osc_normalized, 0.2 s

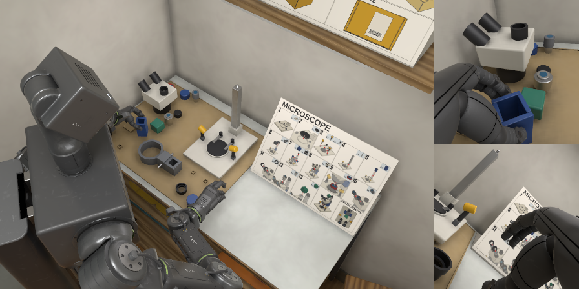R 397 142 88, 58 32 -75, 62 42 66, 55, tips 13 6 104, 20 73 105, 5 73 106, -8 34 55, -18 32 50. L 235 534 90, 51 -19 -84, -36 -93 0, 32, tips 13 -16 104, 20 -61 106, 5 -61 105, -8 -34 49, -18 -33 44. Base. Camera 149 -554 1278, 21 59 -78, 94 -34 0

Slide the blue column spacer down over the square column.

[0.000, 0.000, 0.000, 0.000, 0.000, 0.000, -0.36, 0.000, 0.000, 0.000, 0.000, 0.000, 0.000, 0.000, 0.000, 0.000, 0.000, 0.000, 0.000, 0.000, 0.000, 0.000, 0.000, 0.000, 0.000, 0.000, 0.000, 0.000, 0.56, 0.000, 0.000, 0.000, 0.000, 0.000, 0.000, 0.000, 0.000, 0.000, 0.000, -0.006, -0.010, -0.002, -0.006, -0.003, 0.000, 0.000, 0.000]
